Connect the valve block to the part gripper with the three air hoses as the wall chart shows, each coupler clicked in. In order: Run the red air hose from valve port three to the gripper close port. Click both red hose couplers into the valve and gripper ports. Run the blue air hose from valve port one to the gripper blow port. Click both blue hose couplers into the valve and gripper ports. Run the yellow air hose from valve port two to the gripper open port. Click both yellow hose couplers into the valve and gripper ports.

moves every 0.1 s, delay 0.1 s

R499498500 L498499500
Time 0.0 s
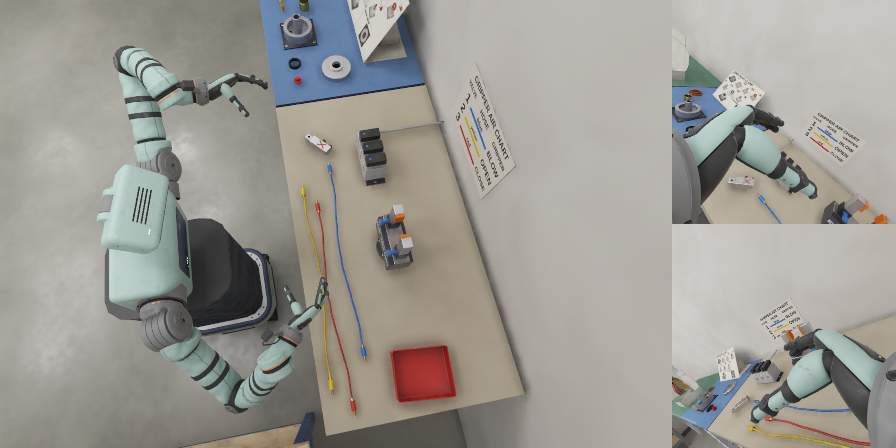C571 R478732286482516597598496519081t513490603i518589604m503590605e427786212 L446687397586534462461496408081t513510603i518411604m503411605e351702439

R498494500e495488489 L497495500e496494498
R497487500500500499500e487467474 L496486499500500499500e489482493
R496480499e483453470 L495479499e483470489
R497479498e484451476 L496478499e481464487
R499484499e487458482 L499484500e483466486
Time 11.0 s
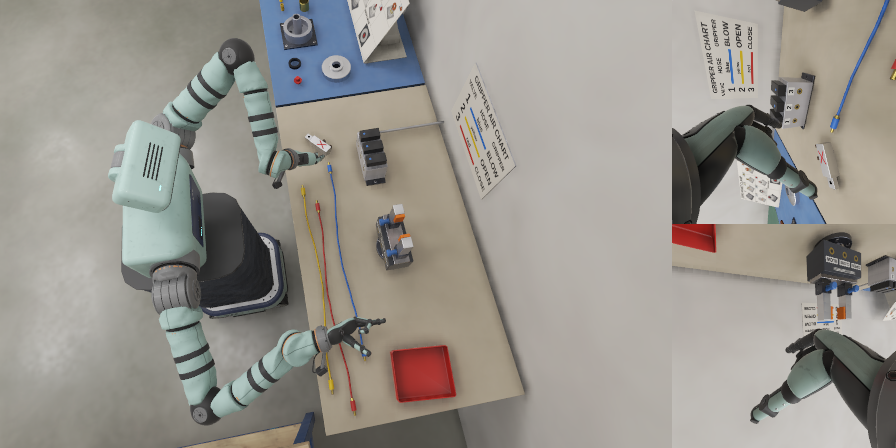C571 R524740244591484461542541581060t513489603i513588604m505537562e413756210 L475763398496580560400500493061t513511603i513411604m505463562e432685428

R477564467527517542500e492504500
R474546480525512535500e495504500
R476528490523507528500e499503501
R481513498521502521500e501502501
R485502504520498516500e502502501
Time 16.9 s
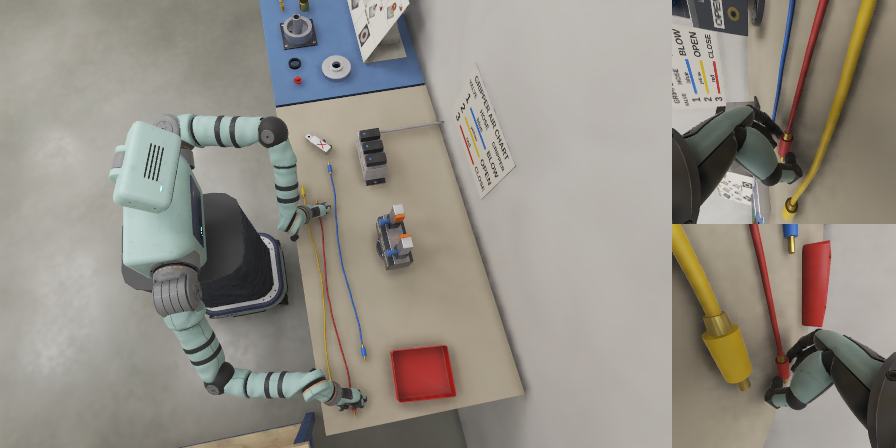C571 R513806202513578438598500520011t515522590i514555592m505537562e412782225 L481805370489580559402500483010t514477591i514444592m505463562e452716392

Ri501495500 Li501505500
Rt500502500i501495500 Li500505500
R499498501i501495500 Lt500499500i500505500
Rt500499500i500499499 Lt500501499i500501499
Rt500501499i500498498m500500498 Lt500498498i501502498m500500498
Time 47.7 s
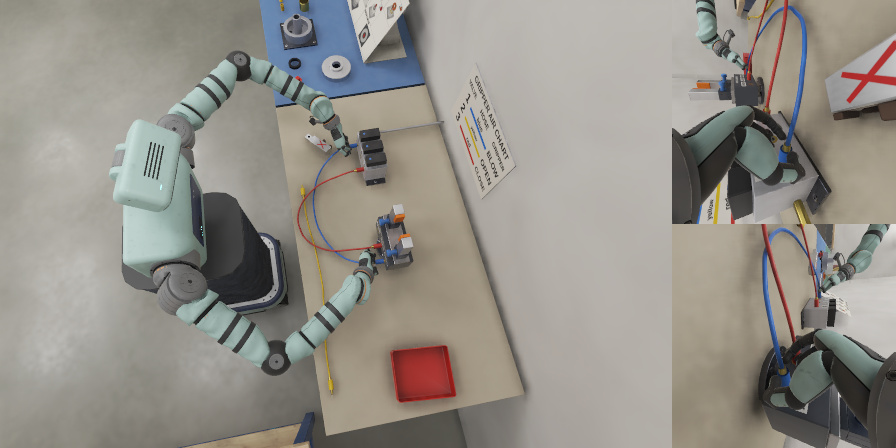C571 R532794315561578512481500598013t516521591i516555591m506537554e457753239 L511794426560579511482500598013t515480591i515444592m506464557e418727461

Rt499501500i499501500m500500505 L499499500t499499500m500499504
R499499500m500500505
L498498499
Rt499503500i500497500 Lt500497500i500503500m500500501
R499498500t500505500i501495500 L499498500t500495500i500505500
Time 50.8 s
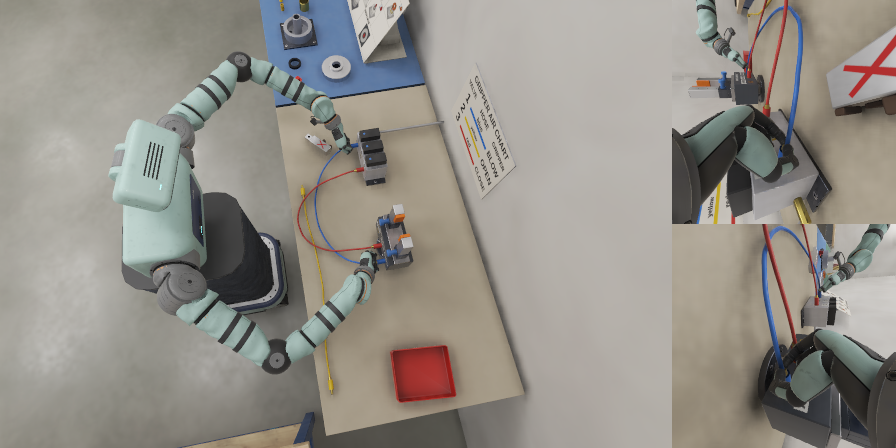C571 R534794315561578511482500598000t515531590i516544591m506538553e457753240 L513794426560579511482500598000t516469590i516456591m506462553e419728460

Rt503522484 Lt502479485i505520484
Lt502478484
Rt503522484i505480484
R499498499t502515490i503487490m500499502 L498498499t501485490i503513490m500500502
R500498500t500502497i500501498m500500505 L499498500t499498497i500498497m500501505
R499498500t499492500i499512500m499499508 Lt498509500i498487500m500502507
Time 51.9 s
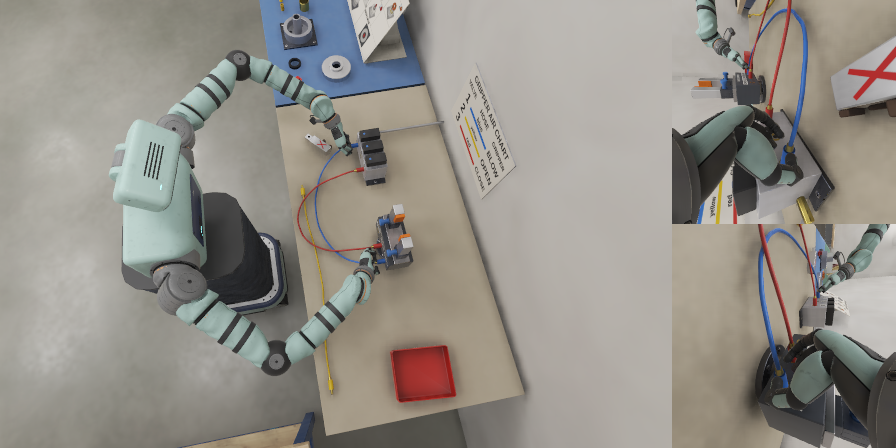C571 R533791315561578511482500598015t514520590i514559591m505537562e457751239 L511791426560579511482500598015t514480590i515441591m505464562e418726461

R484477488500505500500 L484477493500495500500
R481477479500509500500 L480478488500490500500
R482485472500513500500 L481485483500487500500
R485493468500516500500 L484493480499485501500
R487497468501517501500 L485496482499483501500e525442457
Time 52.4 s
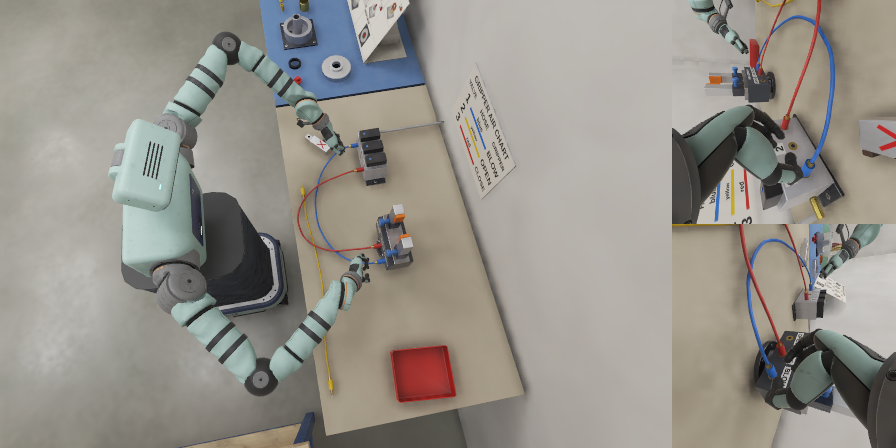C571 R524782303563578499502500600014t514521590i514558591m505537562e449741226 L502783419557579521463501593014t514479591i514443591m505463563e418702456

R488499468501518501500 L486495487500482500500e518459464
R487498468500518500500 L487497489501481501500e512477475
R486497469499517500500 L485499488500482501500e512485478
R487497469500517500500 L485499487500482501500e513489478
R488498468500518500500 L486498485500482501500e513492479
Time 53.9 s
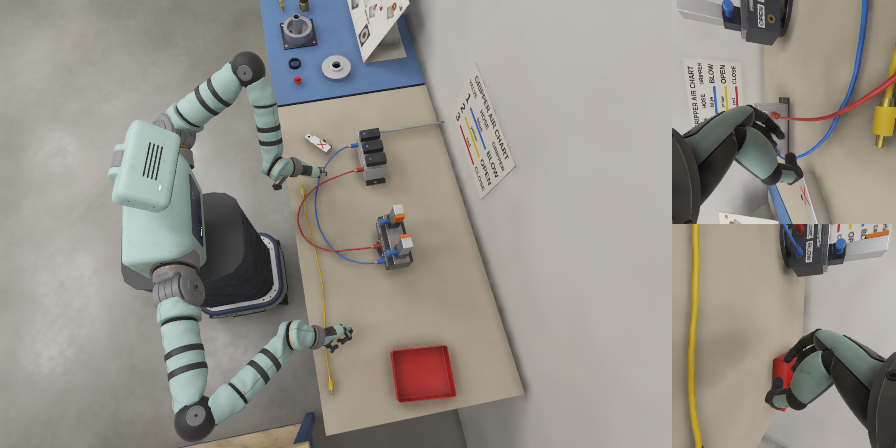C571 R503786244532579448586499552014t514521590i514558591m505537562e420717210 L478786396510581558401500517014t514479591i514443591m505463563e440691420

R485511460499518500500 L483510483500483500500
R486510461500517500500 L483510484500483500500
R487508466500515500500 L485509486500485500500
R488507472500512501500 L488507488500488501500
R491504480499509501500 L491505492499491501500
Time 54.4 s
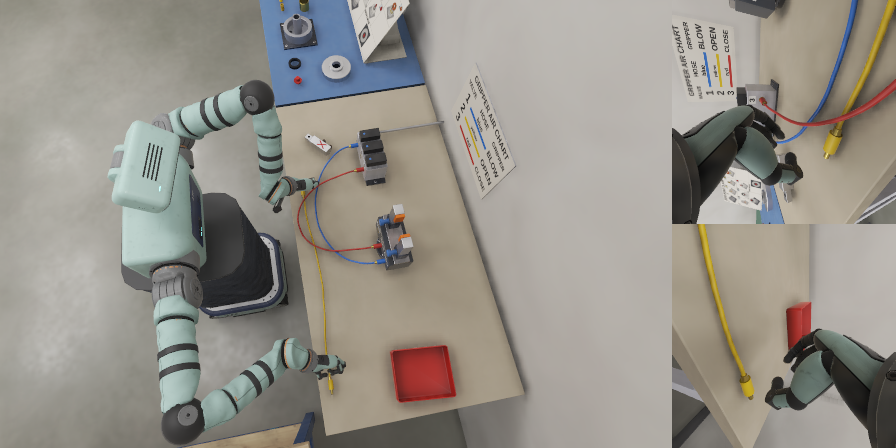C571 R495792222514579441597500523014t514521590i514558591m505537562e417711210 L469792386492581559401500486014t514479591i514443591m505463563e445694401

R494502487499507500500 L493503495499494500500
R496500494 L496501498500497500500
R498499499
hold
hold
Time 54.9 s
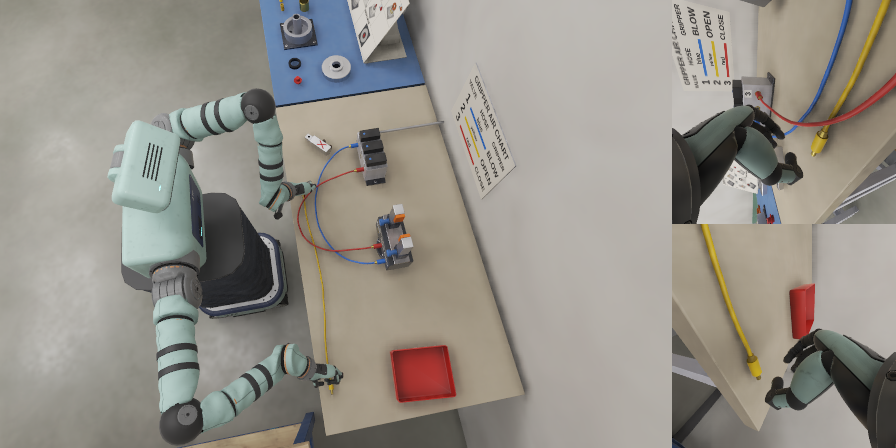C571 R494793220511579440598500518014t514521590i514558591m505537562e416711210 L468793385489581558402500482014t514479591i514443591m505463563e446695398

hold
hold
L499499502
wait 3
R501506498500501500500 L497508506500501500500
R502514494500502500500 L495516510
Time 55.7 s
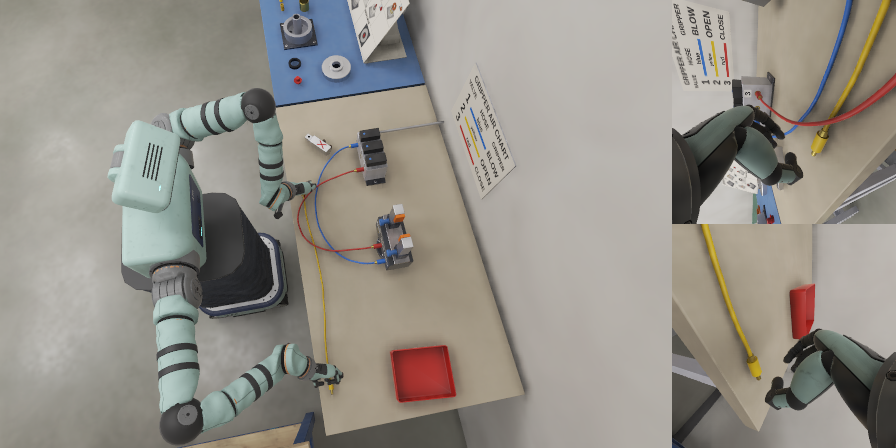C571 R494794219511579440598500518014t514521590i514558591m505537562e417713210 L468793386489581558402500482014t514479591i514443591m505463563e446696398

R503516494500502500500 L496519508500501500500
R502515495500502500500 L497519506
R501513497 L498517501500501500500
R499511500 L499512497
R498509501 L500506494
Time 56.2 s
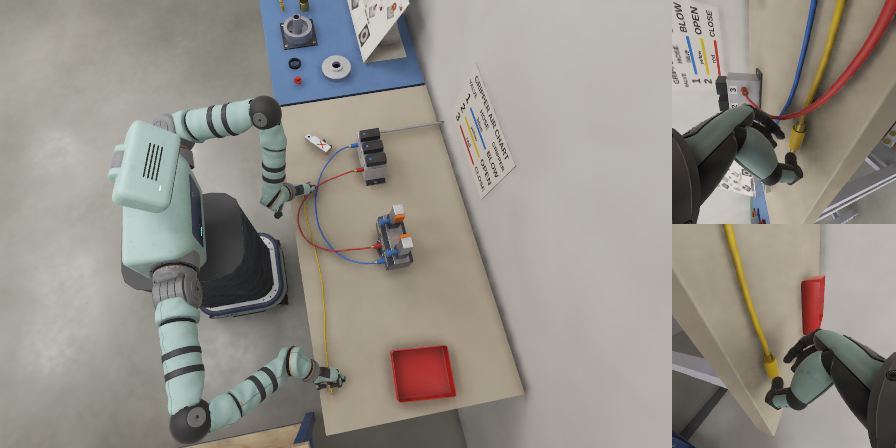C571 R496803217509579440599501515014t514521590i514558591m505537562e418723208 L467804388490581558401500484014t514479591i514443591m505463563e449705397

R499506501 L500501493
L499499496
R499499501 L499499499
hold
Li500499500
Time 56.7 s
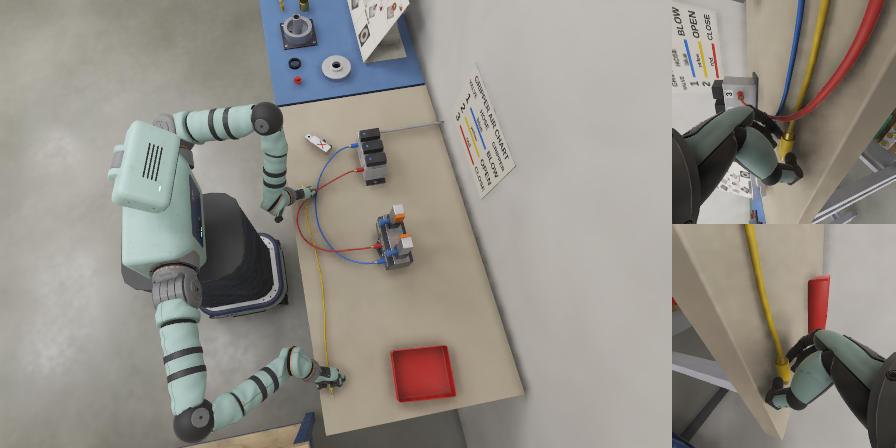C571 R495806217509579440599500515014t514521590i514558591m505537562e418725208 L467805386490581558401500484014t514479591i514443591m505463563e450705395

Rt501502500i501497500 Lt500498500i500502500
Rt501505500i501495500 Lt500496500i500505500
Lt500496500
Ri500495500 Lt501496500i501505500
Ri500495500 Li501505500
Rt500501500i500495500 Li500505500
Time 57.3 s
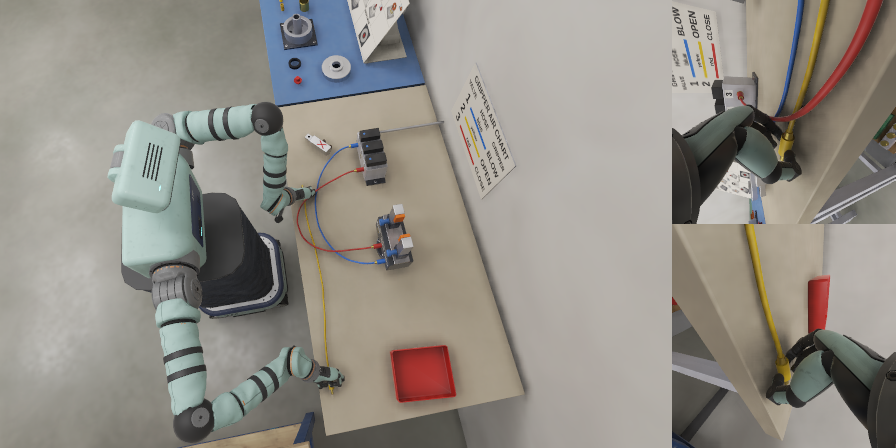C571 R495806217509579440599500515007t515525590i515553592m505537562e418725208 L467805386490581558401500484007t514475591i515447592m505463563e450705395

Rt500498500i500499500 Lt500502500i500501500
Rt500500499i500498499m500500499 Lt500498498i501503498m500500499
Rt500503498i501496497m500500497 Lt500495497i501506497m500500497
Rt500506498i501495497 Lt500493497i501507497
R499497501t500504498i500497498m500500497 L499498501m500500497
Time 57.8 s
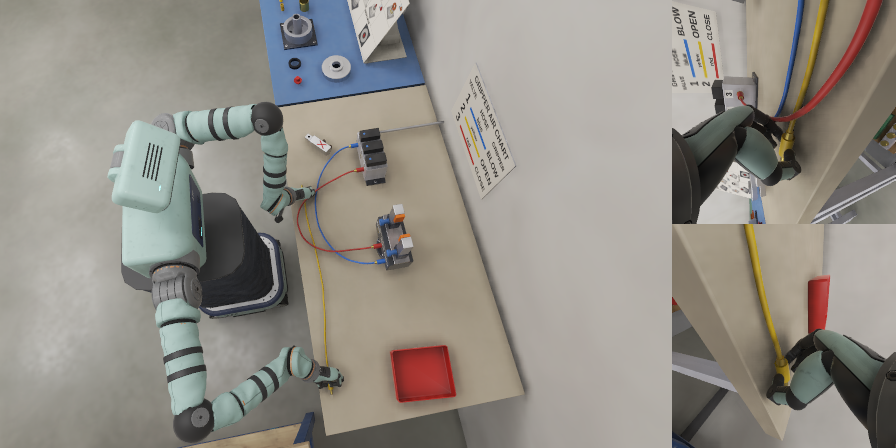C571 R495806217509579440599500515006t515525590i515550591m505537561e418725208 L467805386490581558401500484005t515474590i515450591m506463561e450705395

R498492502498497499500t500503500i500498500m500500497 L499492500502504500500m500500497
R498485503495493498500t500502500 L499486498504507500500
R499479506493489497500m500500497 L500481498506510499500i501507497m500500497
R501476511493486497500 L502478501507513500500
R507477521495484498500m500500499 L509477507506516500500
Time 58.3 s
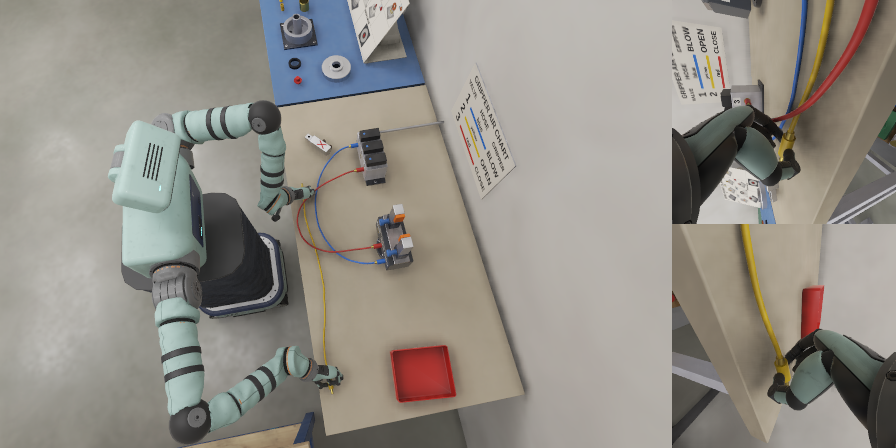C571 R496798219522573435595499531006t514526590i515551592m505537556e417717209 L468798386500575566400501499005t514474590i515450592m506463556e448699394

R513478530496483499500 L515479513505517499500t501493498m500500498
R518479537497482499500 L519481518503517499500
R520481541499481499500 L522482520501518499500e491497551
R521482542500481499500t501502499 L523483521501518499500t501493497m500499498e487504565
R521482543500482499500t501503499i501497498 L523484522501518499500e482509565
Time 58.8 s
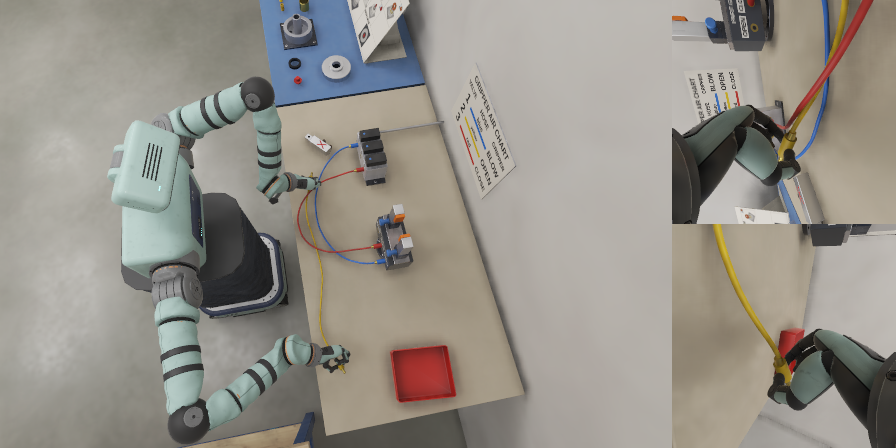C571 R506788237542570442581500558006t514526590i515550592m505537556e419720209 L479788393521572566404501529005t515474591i515451592m506463554e443695418

R519484545500482499500i501496498m500500499 L522487522500518499500e478512559
R517486546500481499500t501504499i501495498m500501498 L520488520500517499500e476509550
R513492548500482499500t501505498 L517492518500517499500e477509540
R510494549500482498500t501506498i501495498m500501498 L516494516500517499500e478510534
R508496550500482499500 L514497515500517499500
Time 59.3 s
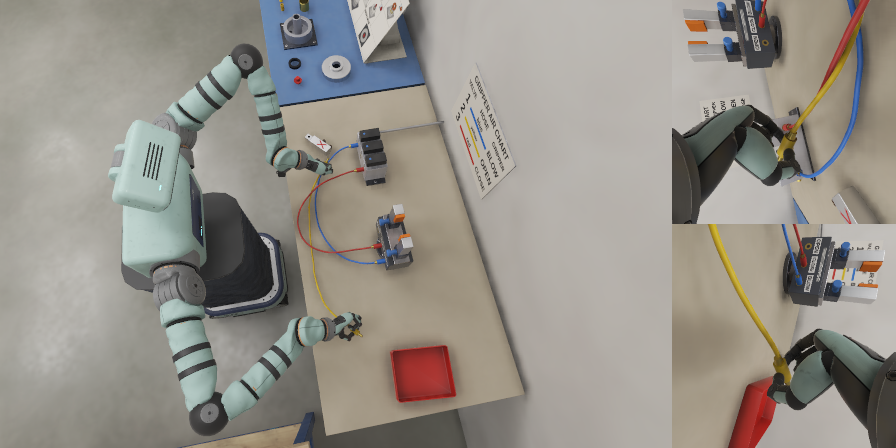C571 R517782263560569459557499582005t515526590i515550592m505538554e429731212 L491783403542571557419501559005t515474590i515451592m506462553e430700443

R506497551500483499500t501507497i501494497 L512498514500517499500
R505498551500483499500 L511499513500517499500
R504499551500483499500 L510499512500516500500
R503499551500484499500 L510499511500515500500
R502499551500484500500 L509499510500515499500
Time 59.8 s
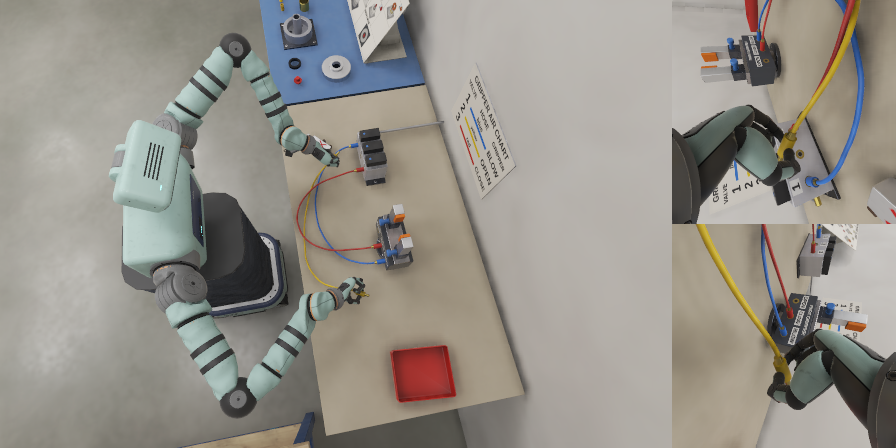C571 R521782292571567480527499596005t515526590i515550592m505538553e443741221 L499782410558570542441501581005t515474590i515451592m506462553e422702452

R501499551500485500500e527506525 L508499509500515499500
R500498551500485499500 L508499508500515500500
R499497551500485499500 L507498506500515500500
R498498549500485500500 L506498505500514499500
R498498544500487500500 L506498505500512499500
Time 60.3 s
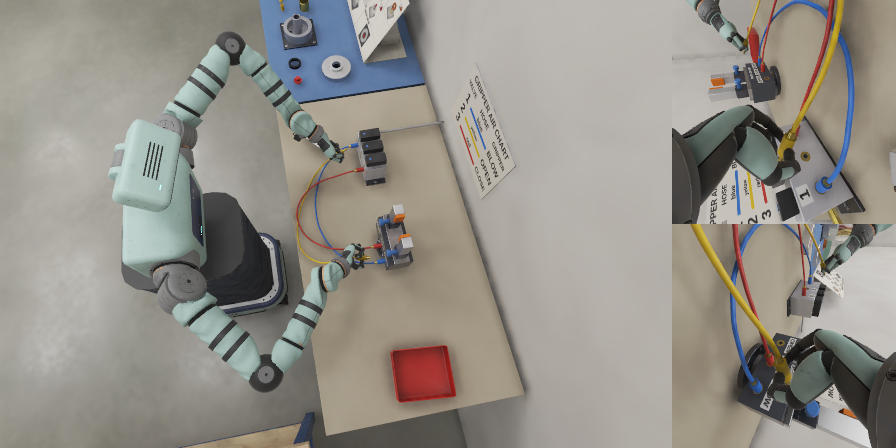C571 R522782324574567503495500600005t515526590i515550592m505538553e457743236 L505782414569569522469501595005t515474590i515450592m506462553e418708458

R498498537500489499500 L505498505501510500500
R498499527500492499500 L504498503501508500500
R498499517501495500500 L502498501500505499500
R498498509501497500500t500504499i500495498
Rt500502500i500497499 L499498499500501500500
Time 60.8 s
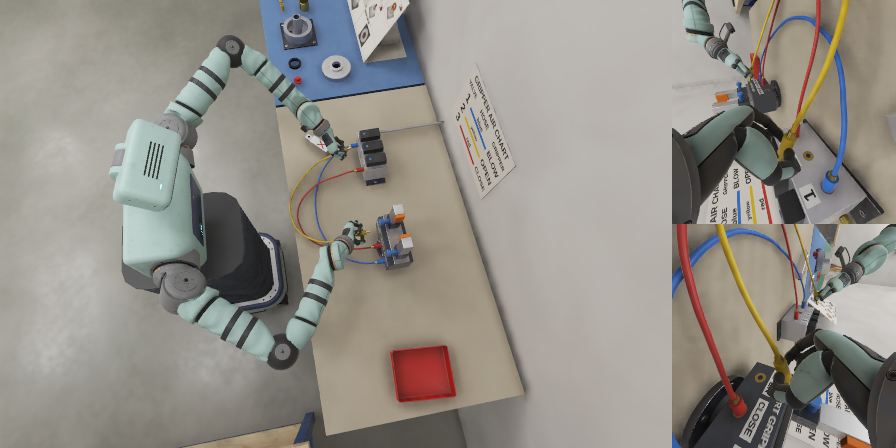C571 R522782338574566513482500598005t515526590i515550592m505538553e463743245 L507783415572568514481500598005t515474590i515451592m506462553e416713460

Rm500499502
hold
Rm500499502
hold
R499499499 L499498499
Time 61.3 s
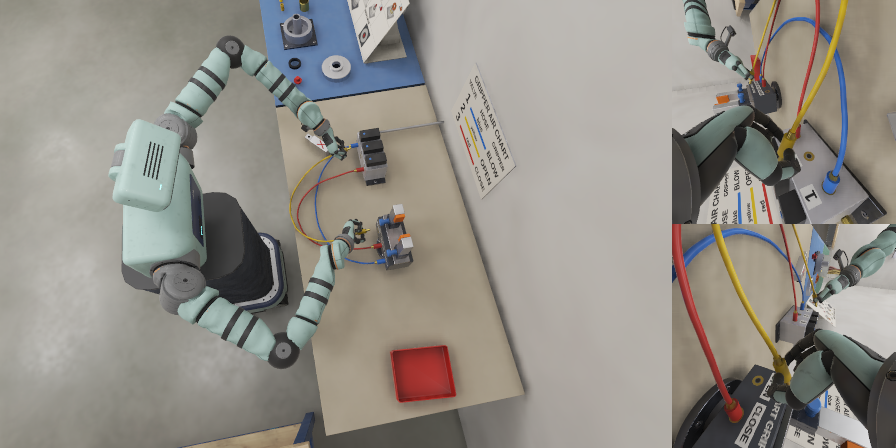C571 R522782339574566514481500598005t515525591i515550592m505537555e463743245 L507782415572568513482500598005t515474590i515450592m506462553e417713460

R499499498
L499498498
hold
hold
hold
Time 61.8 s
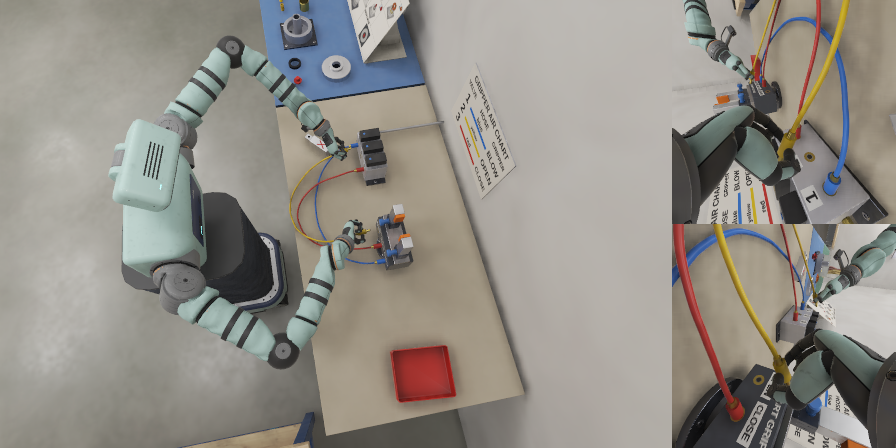C571 R522782338574566514481500598005t515525591i515550592m505537555e463743245 L507782415572568513482500598005t515474590i515450592m506462553e417713460

R500501501499500503500 L500501499499500503500
R501504501499500506500 L501504499499500505500
R502506501499500507500 L503506499499501507500
R502507502498500508500 L504506499498501508500
R502507503498500509500 L504507498498501509500
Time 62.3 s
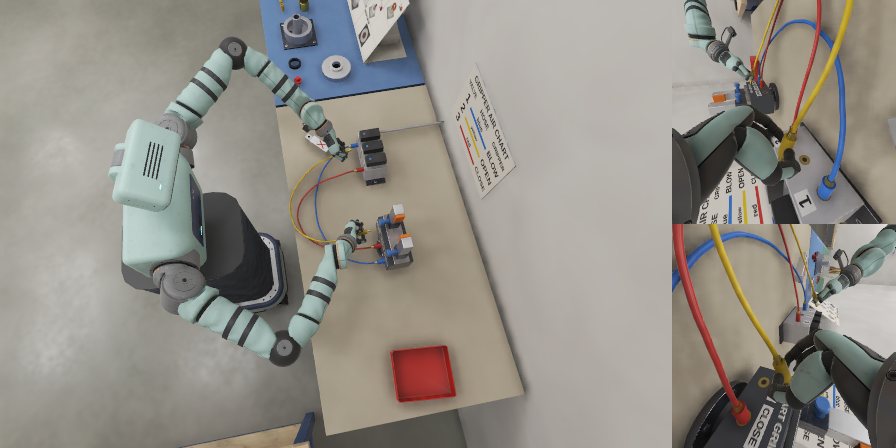C571 R523785339568573513481500598005t515525591i515550592m505537555e465741248 L509785414566575511483500599005t515474590i515450592m506462553e421712457

R503508503498500510500 L504508498498501510500
R503508503498500510500 L504507498498501510500
R502507502499500509500 L504508499498501510500
R502507502499500508500 L504507498498501509500
R503506502498500507500 L504506498499501507500
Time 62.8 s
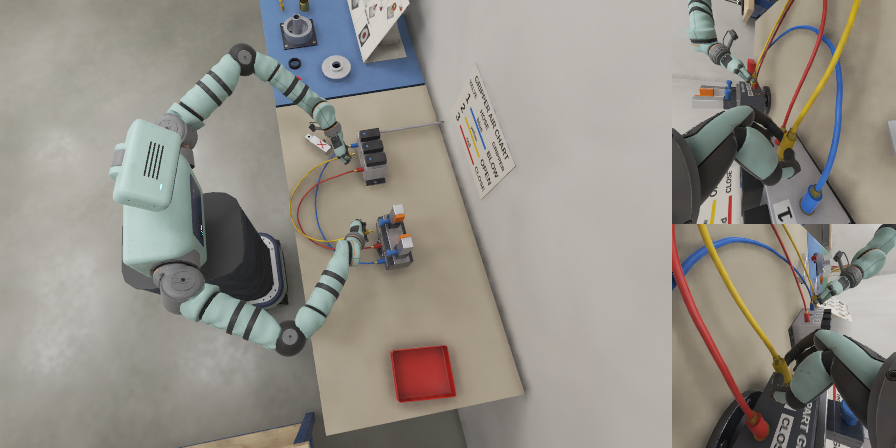C571 R525791340553584510481500598005t515525591i515550592m505537555e468741254 L511791413551586507485501599005t515474590i515450592m506462553e428713451

R504505502499500506500 L504505500499501505500
R504505501499500505500 L505505500499500504500
R504503501 L506503500500500503500
R505501501 L505501501
L502499500
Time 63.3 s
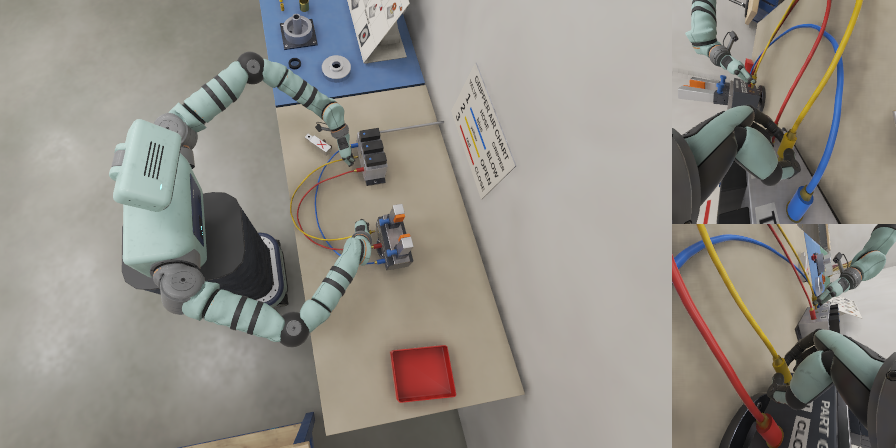C571 R528794341546589509481500598005t515525591i515550592m505537555e469743259 L514794413543590505486502599005t515474590i515450592m506462553e433716447

hold
hold
hold
hold
hold
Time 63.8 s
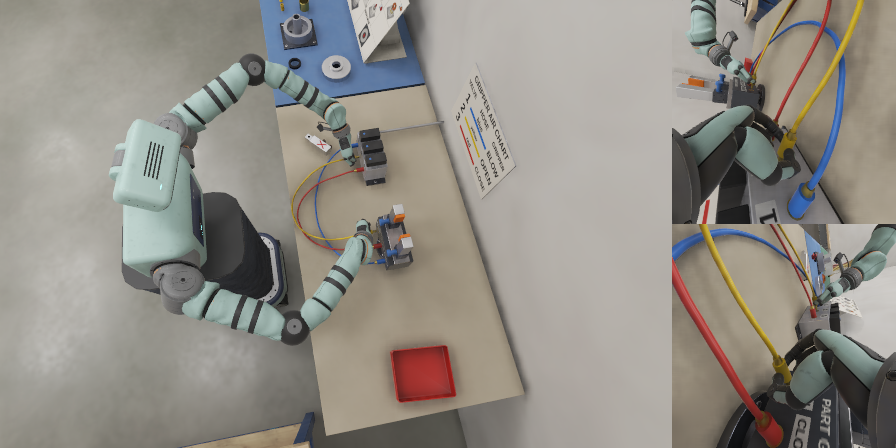C571 R528794341546588509481500598005t515525591i515550592m505537555e469743259 L515794414543590505486501599005t515474590i515450592m506462553e433717447

hold
hold
R500498500 L500498500
R501497500 L501498500
R501498501 L501499499
R501499502 L502499499t500494498i502507496
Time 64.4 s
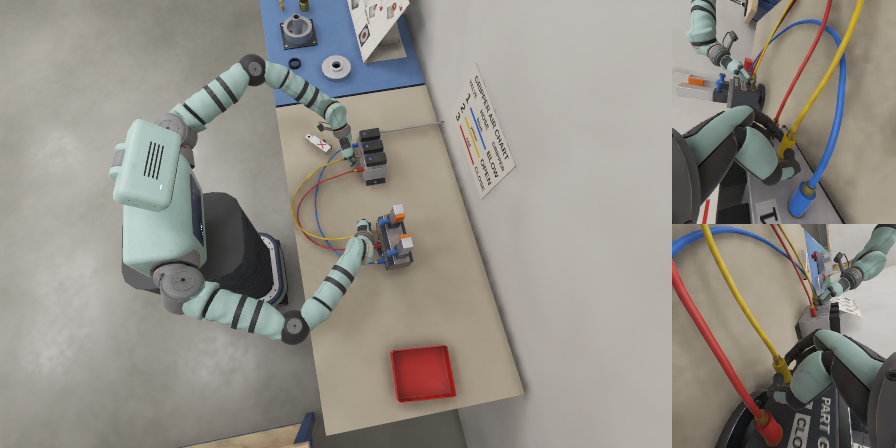C571 R529794342546588509481500598005t515525591i515550592m505537555e469743260 L516794414543590505486501599005t515474590i515450592m506462553e434717446

R502500502 L502500499
R502500502 L502500498
R501499502 L502499498
R502498501 L503498499
hold
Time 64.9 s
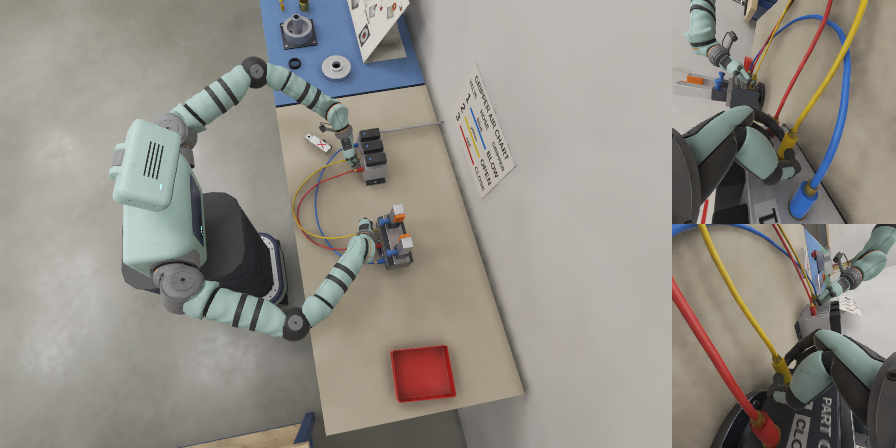C571 R530795343546588509481500598005t515525591i515550592m505537555e470744262 L517795413543590505486502599005t516474591i516451591m506462553e435718445

Rt500504498m500500501
Ri501496498
Rt499505498i501495498m500500499
R500499499500499500500t499507497i501493497 Lt499492497i500508496
R501498499500498500500t500511495i502489494 L501498499500502500500t500487494i502512493m500500501
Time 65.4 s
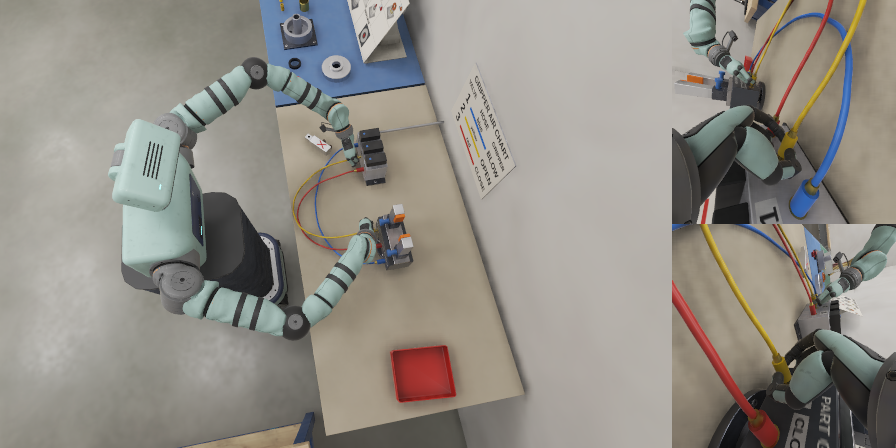C571 R531795343546588509481500598005t516526590i515550592m505537555e470744262 L517795413543590505486502599005t516474591i516451591m506462553e435718445

R503497498501497500500t501516492i503485491m500501499 L503498500500504500500t500484492i502515491
R505497499501496500500t501516492m500501499 L505498501500504500500t500483492
R506498500500496500500m500501499 L506498501500504500500m500500499
R506499500500497500500m500500499 L507498501500503500500i503515490
R505499500500498500500 L505499500500502500500
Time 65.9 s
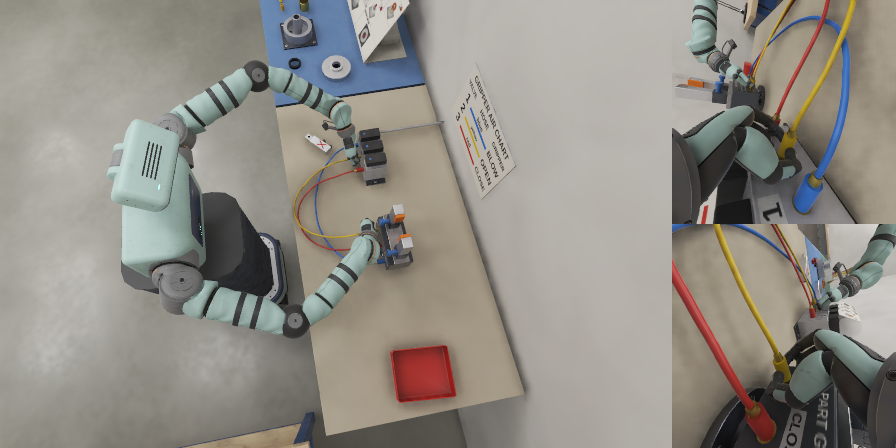C571 R532794343545588512474500597004t517527590i516549592m505538554e470746264 L519795414543590502492502600005t517474591i516451592m506462553e437721443

hold
R504499500 L504499500
hold
hold
R501499499500501499500t499512495i502488494 L501498500501499498500t499487494i503512493
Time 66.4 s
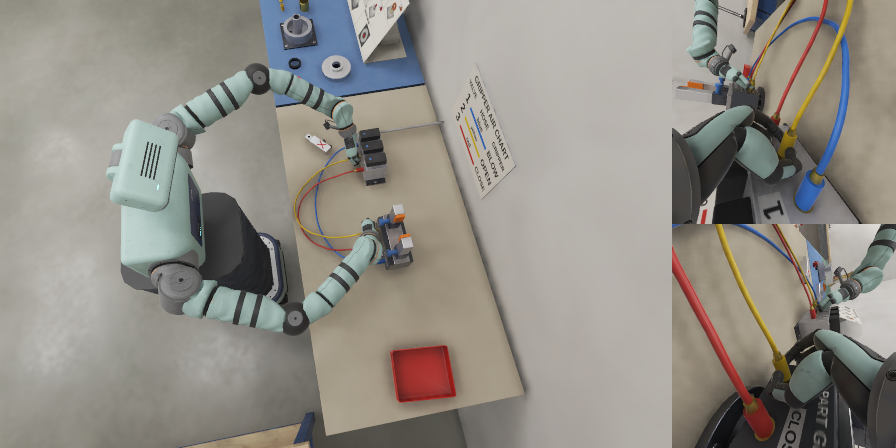C571 R532794343545588513473500596004t517527590i516549592m505538553e470746265 L519795414543590501493502600005t517474591i515451591m506462552e437722442

R499500499501502497500t500504498i501496498 L499498499501498497500t500496498i501504498
R499500499501502496500t500499500i501500500 L498498499501498496500t500501500i500499500
R498500499501502496500t500498500i500501500 L498498499501497495500t500501500
R495499498501503495500t500498500i499502500e499496492 L495499499501496495500t500502500i500498500
R492499497501503494500t500497500i499502500e498494489 L491498498501496494500t500503500i500498500
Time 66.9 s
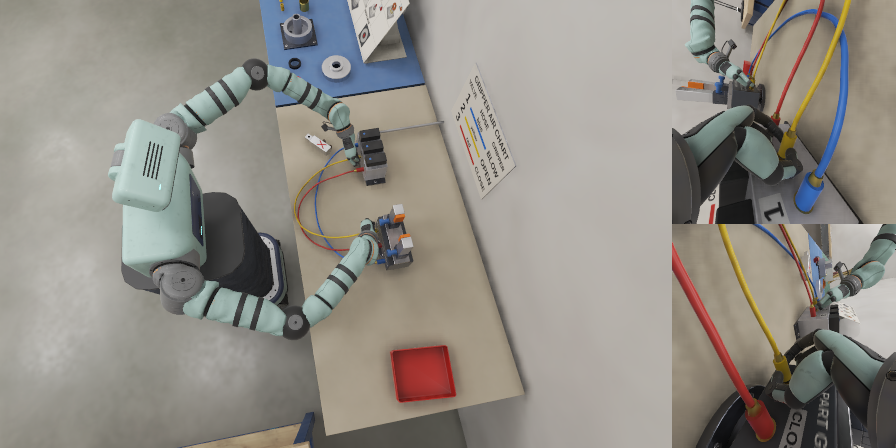C571 R532795343551585512477500597006t517525590i516551592m505538553e469745261 L519795414549587505489501599007t517475591i515450592m506462552e434719447

R488498497501503494500t500495501i500506500m500500501 L486497497501496494500t499505501i499494500m500500502
R484496497501503495500t498497500i499506499m500499505 L484497497501496494500t498504500i499494500m500501505
R486497497501502496500t498499501i499504500m500500505 L487498498501497495500t498501500m500502506
R491498498501501497500t498501500m500500505 L492498499t499498499m500501506
R496499500501500499500m500500505 L496499500500500499500t499498500m500500505
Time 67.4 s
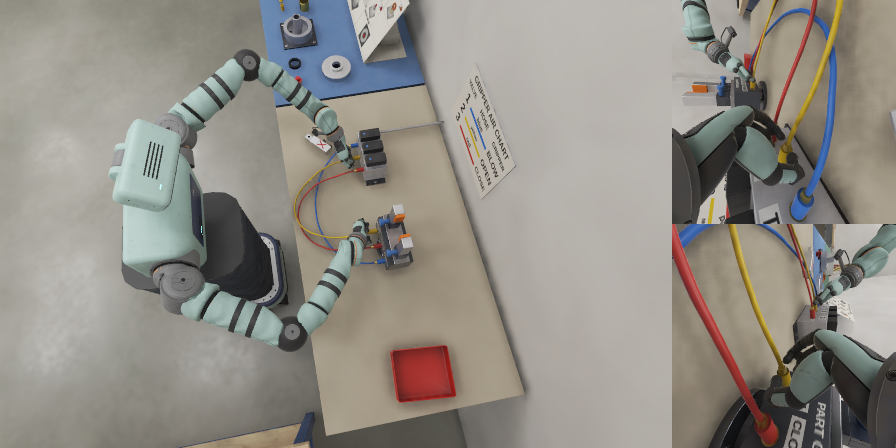C571 R527794341560580511482500598013t515521590i514557592m505537557e468742254 L513794413557581510482500598014t515480591i514443592m506464558e428717452

L499499500
hold
Rm500500501 Lm500500501
Rt500502501i501497500m500500501 Lt500498500i500503500
R499498499t500505500i501495500 L499498500t500495500i501505500
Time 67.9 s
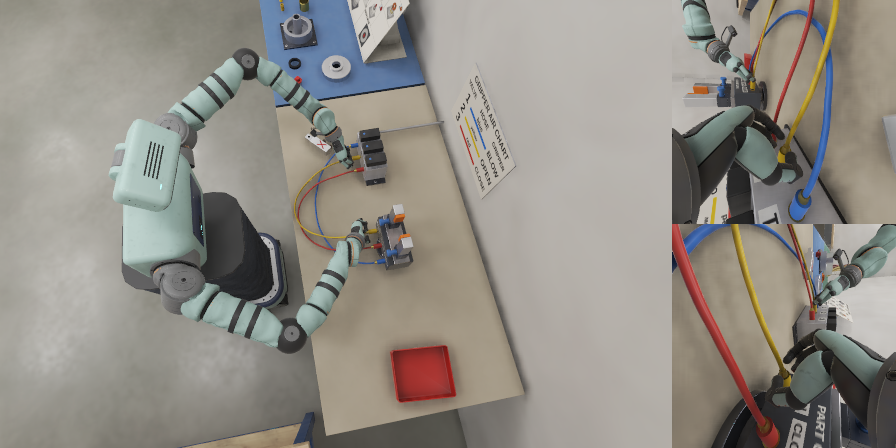C571 R526794342560579511482500598012t515522590i514557592m505537562e467743254 L513794413558581510482501598012t515478591i514443592m506464562e427717453

Ri501495500 L500498500i501505500
R500498500i500495500 Li501505500
R501498500i500495500 L501498500i500505500
Rt500501500i500495500 Lt500499499i500505500
R500499500t500502500i501495500 L500499500t500498500i500505500
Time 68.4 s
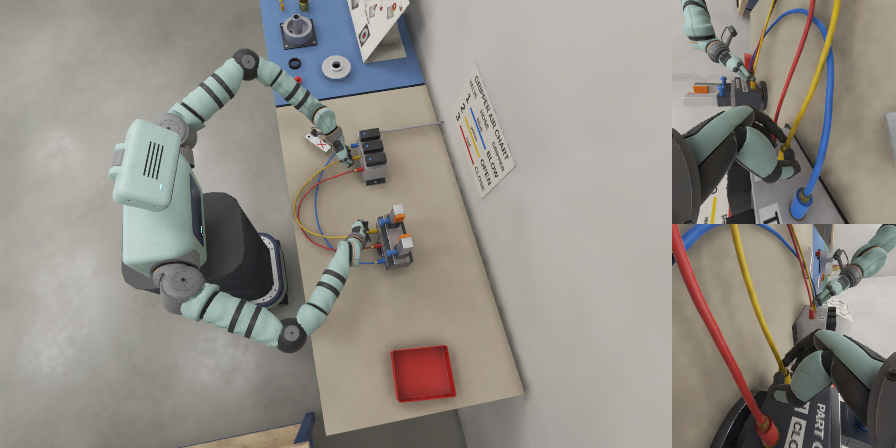C571 R527794342560579511482500598003t515527590i515549592m505537562e468743254 L513794413558581510482501598003t515473591i515451592m506464562e428717452

Rt500502500i501495500 Lt500497500i501505500
R501498500t500503500i501495500 L501498500t500496500i501505500
Rt500504500i501495499 Lt500496500i501505499
R502499500i500495499 L502499500t500496500i501505499
R505500500t500505500i500497499 L505500500t500495499i500501499
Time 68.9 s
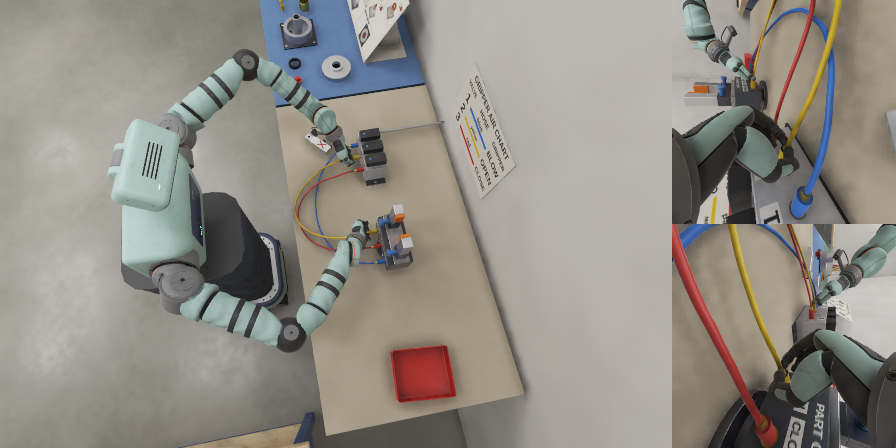C571 R527794342560579511482500598000t515529591i516544592m505537562e468743255 L513794413558581510482501598000t515470591i516456592m506464562e428718452

R507500500t500500499i500499499 L507500501t500499499i500501499
R510501501t501509495i502491494m500500499 L509501502t500490495i501509494m500500499
R512502501t502517490i504484488m500500497 L512501502t501483489i503517488m500500497
R513502500t503523486i505480484 L512501503t502477484i504521482
R513502500m500500497 L512501503t502478485i504521483m500500497
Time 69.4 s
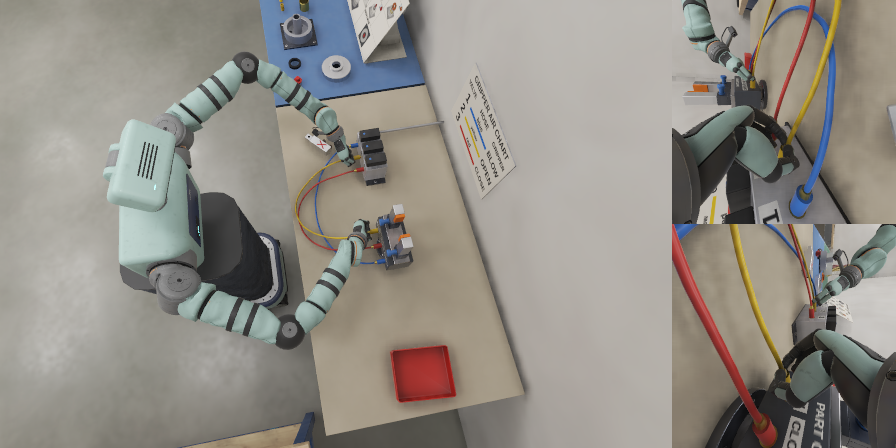C571 R529794342560579512481500598000t516531589i516544590m505537560e468744257 L515794414558581510482501598000t516469590i517456591m506464560e430720451

Rt503521487m500500497 L510502502i504520484m500500497
L509501502501499500500
R511502499m500500497 Lm500500497
hold
R510502499m500500498 Lm500500497
R506501498m500500498 L505500501
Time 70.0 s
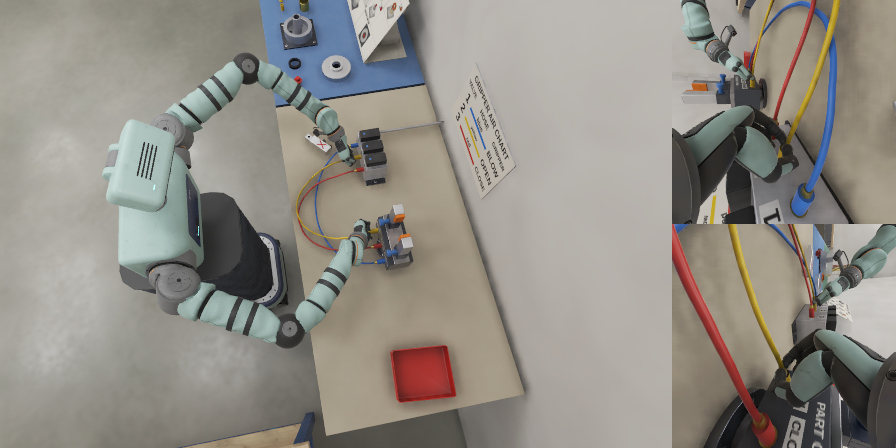C571 R529794342560579512481500598000t516531589i516544590m505537556e468744257 L515794414558581511482500598000t516469589i516456591m506464555e430719450

R501500498m500500498 L500499500m500499498
R499500498m500500498 L498499499
R497499498m500501498 L496499499
hold
L497498499
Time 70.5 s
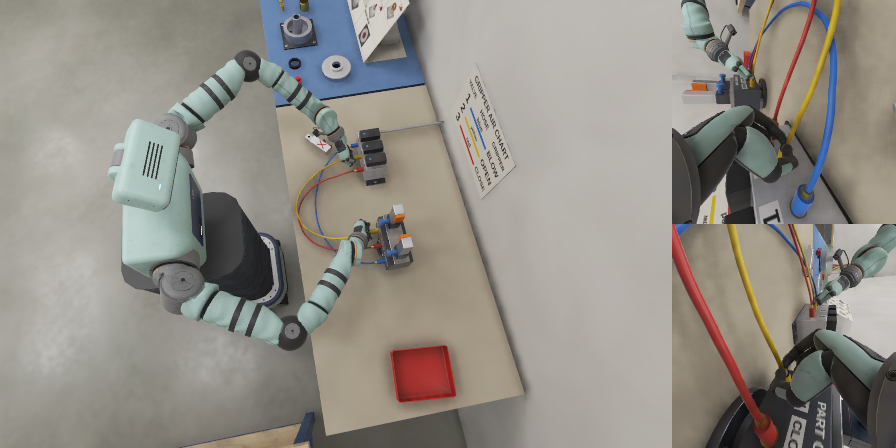C571 R529794342560579511482500598000t515531589i516544591m505538553e468743255 L515795414558581511481500598000t515469590i516456591m506463553e429718451

Rt503521486
Li505521483
Ri505480484 Li505520483
Rt501514491i503487490m500499502 L498499499t502485490i503513489m500500502
R499498499t500501498i500501498m500498506 L499499500t500499497i500498497m500500504
Rt499491502i499512500m500499506 L499498500t499509501i498487500m500501508
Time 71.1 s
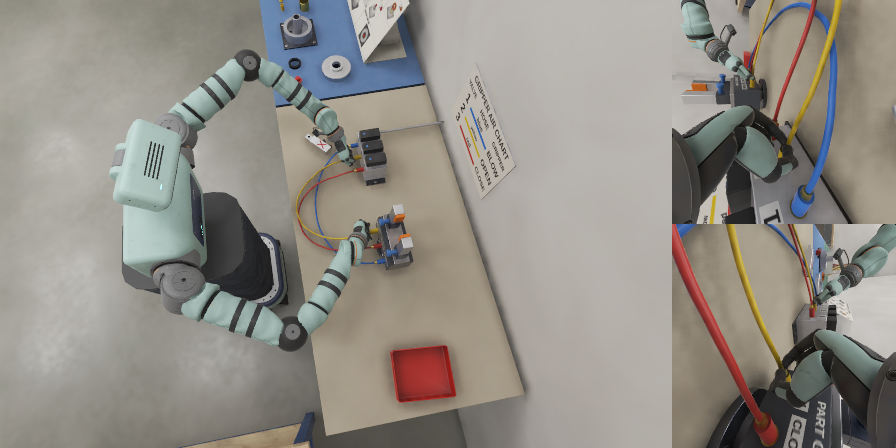C571 R529794342560579511482500598000t515531589i516545591m505537555e468743255 L515794414558581511481500598000t515469590i516455591m506463555e429717451

R499497500t499489502i498514500 L499497499t499511500i498486500
R499495500t499488503i498514501m500500502 L498495499t499512501i498487501
R498493499t499494500i499506501m500500504 L498493499t499505500i499495500m499500502
R494487499t500499499i500501500 L494487498t500501500
R489480498i500498500 L489480498i500501500m500500501
